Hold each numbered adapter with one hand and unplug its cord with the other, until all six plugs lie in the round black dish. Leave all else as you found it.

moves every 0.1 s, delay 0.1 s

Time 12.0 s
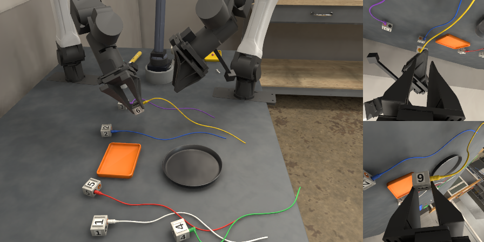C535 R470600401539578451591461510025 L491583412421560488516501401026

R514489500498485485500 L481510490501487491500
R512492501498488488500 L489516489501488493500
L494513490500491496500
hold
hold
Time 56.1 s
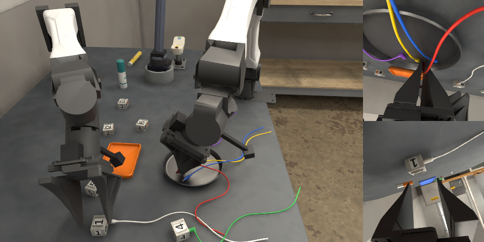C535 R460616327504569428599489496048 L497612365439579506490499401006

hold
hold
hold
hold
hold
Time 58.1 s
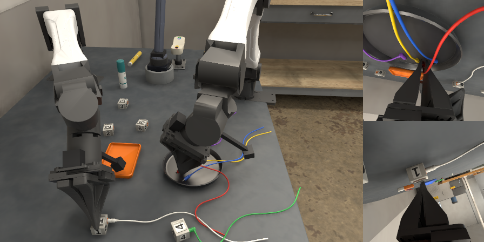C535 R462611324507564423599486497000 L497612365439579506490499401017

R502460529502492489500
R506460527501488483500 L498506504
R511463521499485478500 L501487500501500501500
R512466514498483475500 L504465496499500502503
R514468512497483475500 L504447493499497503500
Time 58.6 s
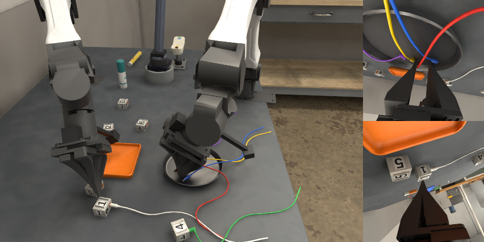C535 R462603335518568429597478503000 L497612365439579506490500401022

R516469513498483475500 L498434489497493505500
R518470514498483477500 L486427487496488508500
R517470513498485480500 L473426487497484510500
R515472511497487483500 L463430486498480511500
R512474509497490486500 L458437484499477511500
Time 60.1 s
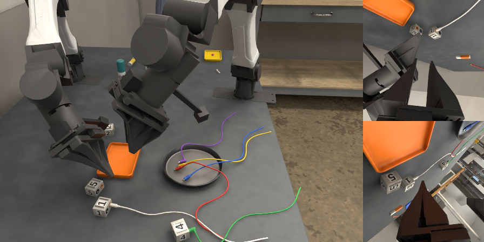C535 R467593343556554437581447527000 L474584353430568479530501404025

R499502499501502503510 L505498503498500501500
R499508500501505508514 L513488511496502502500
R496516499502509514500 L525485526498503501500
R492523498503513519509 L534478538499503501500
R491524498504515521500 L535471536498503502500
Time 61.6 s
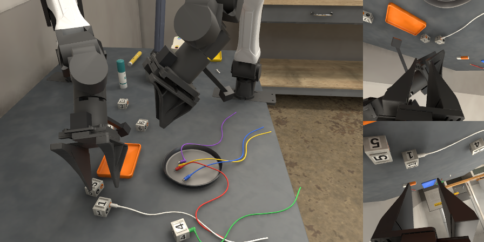C535 R462603340502570429599489492048 L488579366429567480528500404025

R491514504
hold
hold
R502512497500504502500
R505516493498505501500
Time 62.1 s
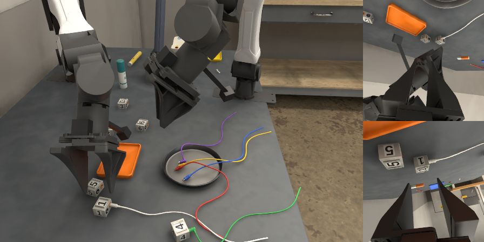C535 R459605341494572431599496487048 L488579366429567480527500404025

R505522491498506501500
R502528490498506501500
R499529489
R496524487499503500500
R496519486498502500500
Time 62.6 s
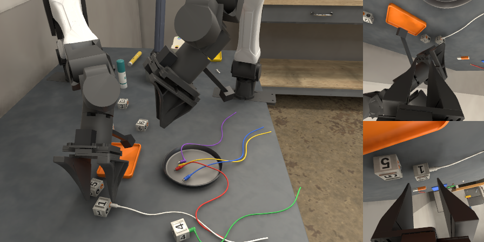C535 R460611340490572431598497483048 L488579366429567480527500404025

R498514487
R498511489
hold
hold
hold
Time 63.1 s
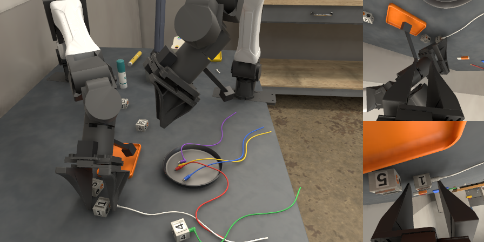C535 R459614338489571431598497482048 L488579366429567480527500404025

R496508495501500501491
R495509496503500502500
R494509497
R494509499504499502461
hold
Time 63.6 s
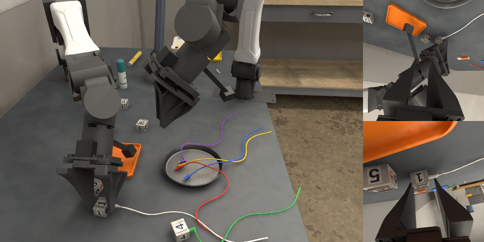C535 R459614336490571430598496482039 L488579366429567480527500404025

hold
hold
hold
hold
hold
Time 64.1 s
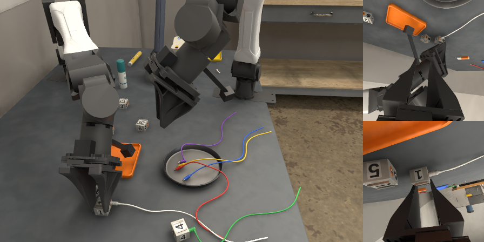C535 R459612335490571430598496482024 L488579366429567480527500404025

hold
R495513505
R497496511503500501500
R500477516501500499500
R502466516500496495500
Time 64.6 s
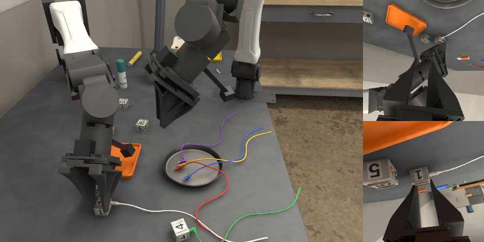C535 R459612335490570430598496482024 L488579366429567480527500404025

R503459515500491490500
R507457508499487484500
R511458502498483480500 L501495503
R511461495496482478500 L497497494501501500500
R513465492495481477500 L492498482502501500500
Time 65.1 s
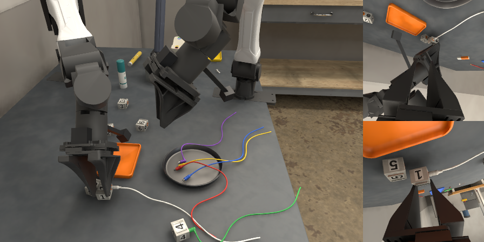C535 R460606341501573432599488489024 L488579366429567480527500404025

R515468492495481477500 L485497468
R519472494496480477500 L478500457
R520479494497480478500 L474507459
R519486494498481479500 L473513465504501499500
R517490494498483482500 L474519474503500499500
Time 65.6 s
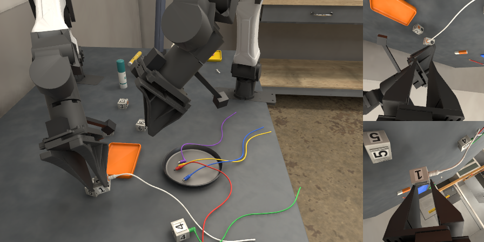C535 R461601338529570434594466505024 L482577355428566479527499404025

R515492495498485484500 L476524483
R513495495498487487500 L480526493503500498500
R512497496498489489500 L484525495
L489517494500499499500
L493510493
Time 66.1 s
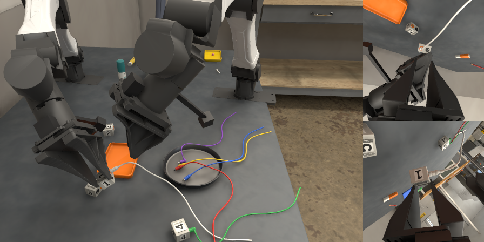C535 R465598338549563440585451518024 L475584349429568483526502403025

hold
hold
hold
L496503499498498501500
L493499501495498503500
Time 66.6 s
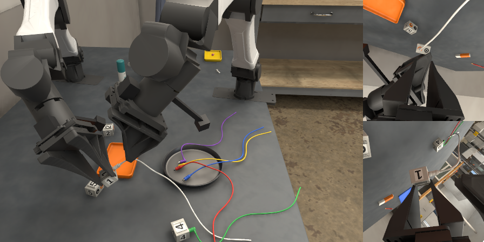C535 R466597338554561442583448521024 L473584348428567481526501403025

L490503503493497505500
L487506505492497507500
L483508500492497507500
L480511493493498506500
L480506486
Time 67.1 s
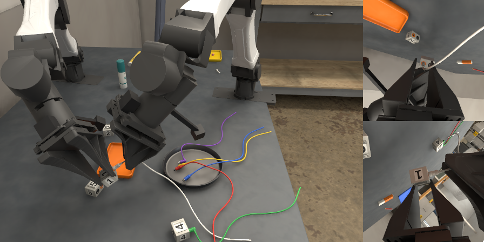C535 R466597338554561442583448521024 L471592351427566480528501404025

R501504494 L482499485494498504500
L487501487
hold
hold
L494501493498499500500
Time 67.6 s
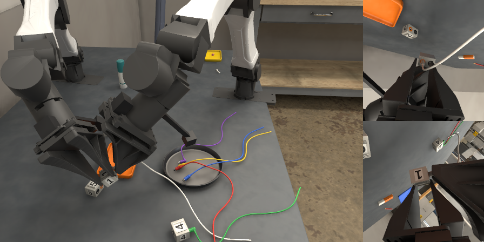C535 R466597338554561442583448521024 L467592349425562476528498404025

hold
L494501494498499500475
hold
hold
hold
hold
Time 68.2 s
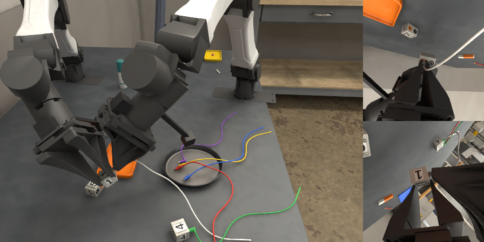C535 R466597338554561441583448521024 L467591348425562476529497404006

hold
R499506496500499499500 L497501494
R488519498503502503500 L505494495499498500500
R475533500506505507500 L514487495498497499500
R469540500508506510500 L521484495498496499500
R464543500509508511500 L525482497498496498500
R463545500509508512500 L529480498498495498500
R462546500510508513500 L533479499
R462546500 L532479499
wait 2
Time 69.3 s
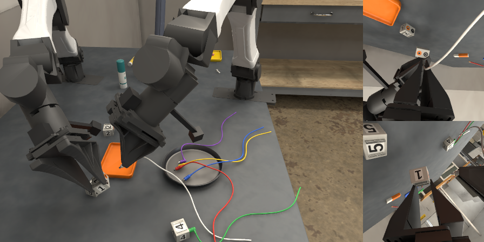C535 R460602337547566441587453515024 L474588347427562472532496405006

R494514503503501504500
hold
R497510502
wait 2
R502498498497502504500 L509492506500503498500
R506488495493504506500 L516487510499507497500
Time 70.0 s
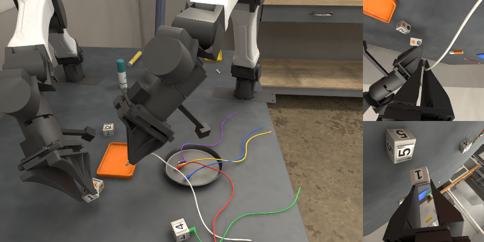C535 R456606338542570442589456511024 L475586347427562471533495406006

R508486492490507510500 L525486518500513495500
R511487490487509513500 L534486525500518493500
R511497488487511517500 L540494532501521492500
R507507486487513519500 L543508539503524490500
R504506482486514520500 L542529542506524489500
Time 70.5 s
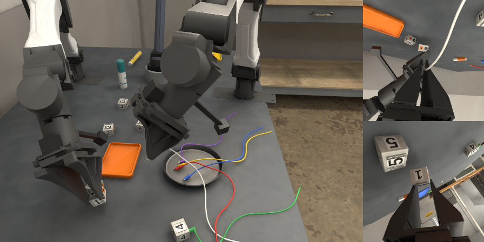C535 R461608337528570434595470508024 L486587352430569483519495402006

R500505479486514519500 L540547542509524489500
R497509479487513517500 L537553540509521489500
R495513479489512515500 L533548533507518490500
R493517479 L525539525505515493500
R492518480 L519531519504512494500
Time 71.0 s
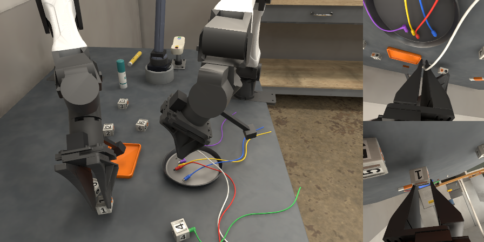C535 R462609333509565425599486499024 L498600363437577502499501400006

R493515483 L514522512
R495510487497502503524
hold
hold
R497507494
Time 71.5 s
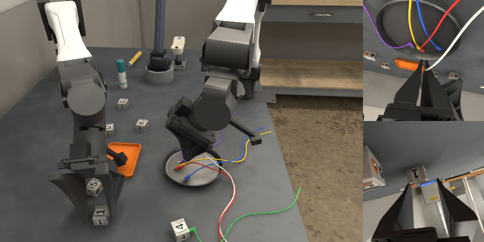C535 R461612329504563423599490496048 L500604366439579507490502400006

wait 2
R497504496499501501500
R498487503
R497468510499502500500
R492454515498502500500
R484441518497501499500
R476433523497501499500
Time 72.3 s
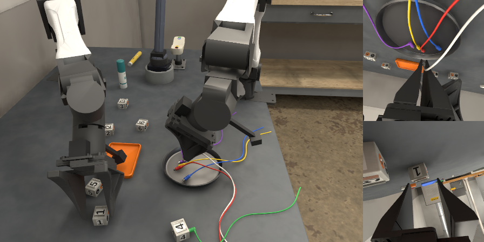C535 R460610331503564423599490496048 L500604366439579507490501401005

R471434526498500500500
R468442526
R466453525
R470465523
R475474521
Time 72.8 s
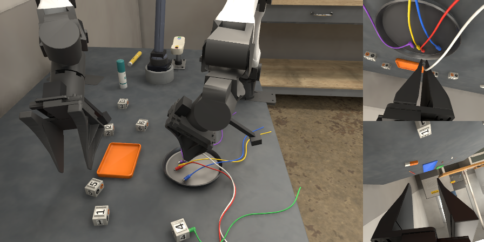C535 R451588338503560420599489495048 L501604366439579507490501401005

R481481519
R486484517
R490487514
hold
hold
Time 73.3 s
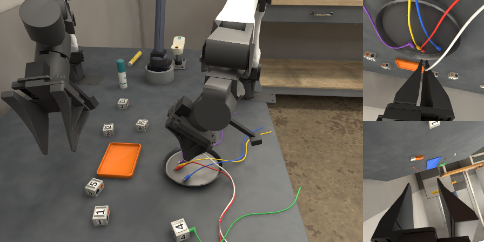C535 R445582342502562421599490495048 L501604366439579507490501401005

hold
L505514500501500498500
R497493506501499500500 L504517497500500498500
R497493506 L504523496
L504527496
L505529497500500499500
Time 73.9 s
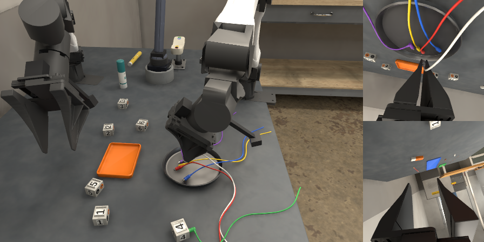C535 R445583343502562422599490495048 L501605366439579507490501401005

L505528499
L505524499499500499500
L504519497
L503515497
hold
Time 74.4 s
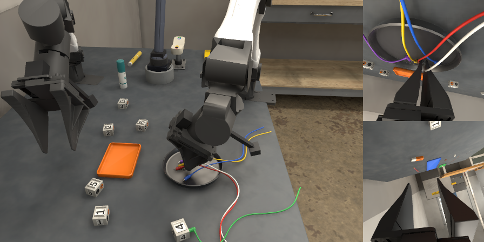C535 R445583343502563422599490495048 L501612366439579507490501401005

hold
hold
hold
L503511497499500499517
hold
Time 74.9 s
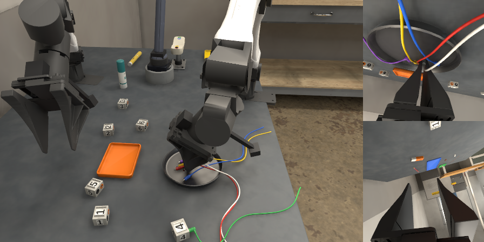C535 R445583343502563422599490495048 L501612366439579507490501401005

hold
hold
L504510499
hold
L505501500
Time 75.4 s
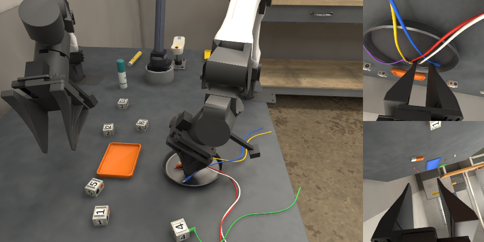C535 R445583343502563422599490495048 L501612365439579506490500401022

L508479500500500499500
L511463497501498499504
L514459489502493498500
L511462477502487497508
L503471467501482497500
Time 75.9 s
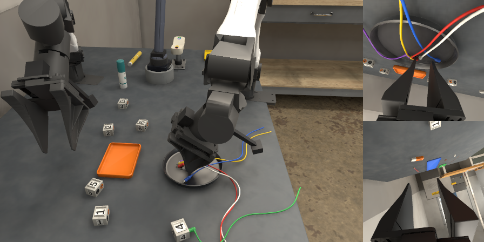C535 R445583343502563422599490495048 L502607364439579507491501400026

L495482461501478496508
L489495457502475496500
L487506455503473496508
L484512451503472496500
L482513449503473496500
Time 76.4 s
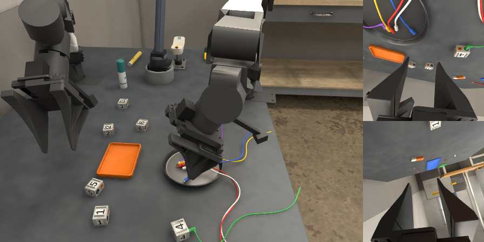C535 R445583343502563422599490495048 L501597350440580491512498401051

L485514448504477496500
L491516452504481496500
L498518462
L503520476506492497503
L504519488
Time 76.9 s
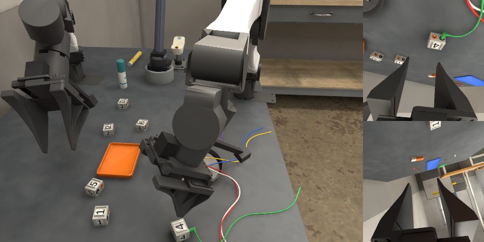C535 R445583343502563422599490495048 L495600331445580477535497406051

L504516494
hold
hold
hold
hold
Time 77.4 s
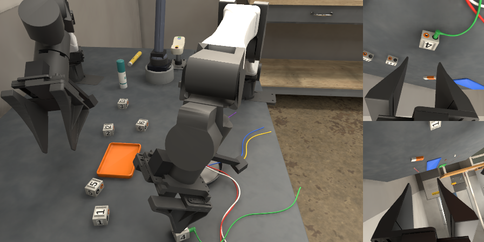C535 R445583343502563422599490495048 L494602327446582478537499407054

hold
hold
hold
L506500497498500502500
L507495496495501504500
L512498496492502507500
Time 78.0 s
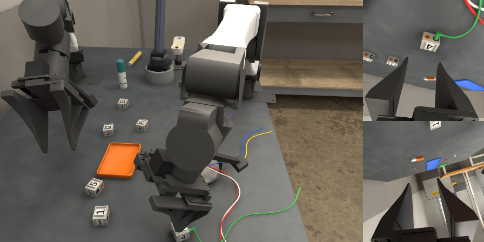C535 R445583343502563422599490495048 L495603327447582479537500407054

L513500497490502508500
L506507495491502508500
L496517492493502507500
L489520490
L488517491496502504500
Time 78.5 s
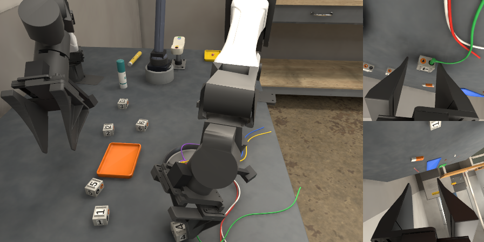C535 R445583343502563422599490495048 L499611330444580479537502407054

hold
L493513497
hold
hold
L495515504503501501460
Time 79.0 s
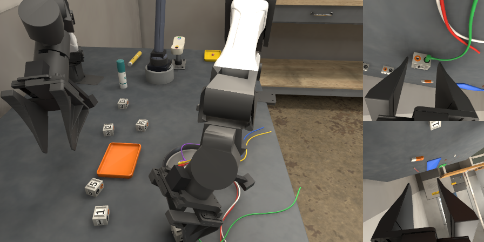C535 R445583343502563422599490495048 L498611327442577475537498407054

L495516504503501500460
L496516504503501500460
L496516504503501500468
hold
hold
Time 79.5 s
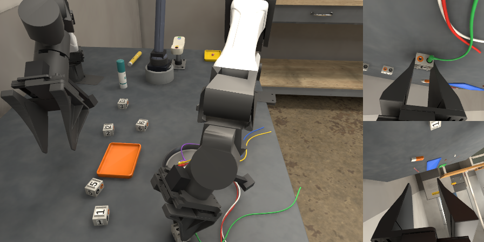C535 R445583343502563422599490495048 L497611327441577475536498407029

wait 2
L497512504
L502492503501500501500
L506471504499500501500
L506459514500500501500
L503451527501500500500
L495449536498500501500
L487456543496500501500
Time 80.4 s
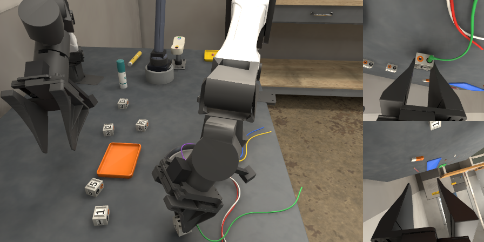C535 R445583343502563422599490495048 L498606330442578476537499407029

L478472550496499501500
L469487551
L466497549
L467501544
L469505533
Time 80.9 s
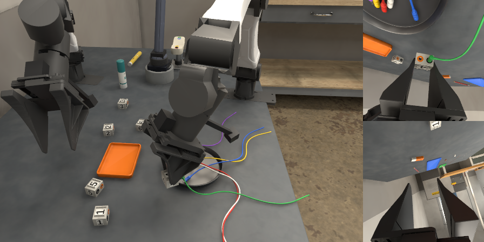C535 R445583343502563422599490495048 L490600351442578479534500406029

L471510521
L476522508495496502500
L481532499497496501500
L487531493
L490529490
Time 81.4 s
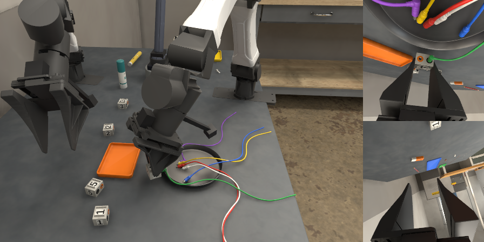C535 R445583343502563422599490495048 L482607361442578477535499406029

L494525493
hold
L497511498500499499500
L498512500
hold
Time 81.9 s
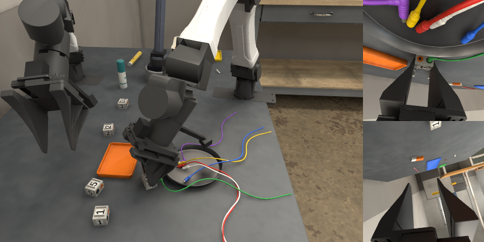C535 R445583343502563422599490495048 L480611358441577475537497407029

L499512501501499499524
hold
hold
hold
L500512503502500498500
L500512503
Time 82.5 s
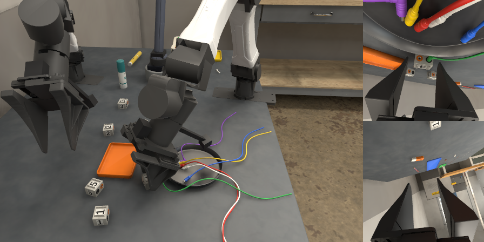C535 R445583343502563422599490495048 L479611358441576474537497407053

L501508503
L505489502501500500500
L509467502500500501497
L515452506503497504500
R499495505501499500500 L518440508507494508500
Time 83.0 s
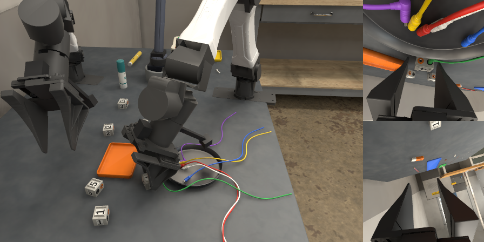C535 R445583343502563422599490495048 L481611359442578476537499407050

R507505507504495502500 L518438507510490512500
R516518509507491504500 L517448508515488514496
R525527513510486506500 L514465514520487515500
R532533516513482508500 L512479519523487515500
R539539520515479509500 L510484521525487515500
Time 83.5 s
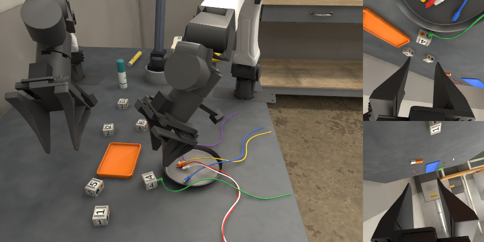C535 R448584345505565424600493500048 L488595359436573476547513413046

R540542525517477510500 L509483520524487516495
R539542529518476511500 L508483519524486516500
R538541530518476511500 L508484519524486516500
R539540531517477510500 L507484517523486516500
R540540533516480509500 L507484515522486517495
